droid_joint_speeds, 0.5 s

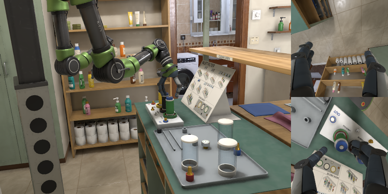R joints -24 10 96 -41 -103 -99, 510 -102 1017, 0 1 -100, -39 92 1, 62, tips 0 -40 146, 12 39 146, -12 39 147. L joints 32 -6 119 -41 -113 -83, 344 462 1051, 17 10 -98, -78 62 -7, 126, tips 0 75 145, 12 -74 147, -12 -74 147. Torso joints 806. Base. Camera -161 -1171 1345, 43 86 -26, 89 -46 -5

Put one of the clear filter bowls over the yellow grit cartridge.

[0.44, -0.11, 0.17, 0.07, 0.23, -0.37, 0.47, 0.000, 0.000, 0.000, 0.000, 0.000, 0.000, 0.000, 0.000, 0.000, 0.00, 0.00, 0.00, 0.00, 0.00, 0.00, 0.00, 0.000, 0.000, 0.000, 0.000, 0.000, 0.000, 0.000, 0.000, 0.000, 0.000, 0.000, 0.000, 0.000]
